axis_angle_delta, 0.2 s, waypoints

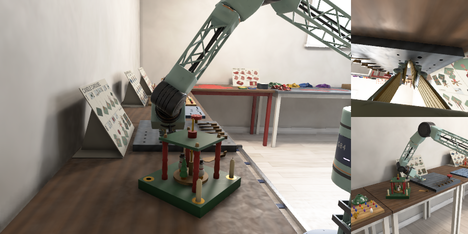R 905 -31 59, -1 -81 -59, 100 -1 0, 13. Camera 917 1035 381, -4 -97 -22, -100 3 3

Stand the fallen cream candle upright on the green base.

position: 0.0 0.0 1.0; rotation: 0.15 -0.15 0.98 0.8; gripper: 0.8
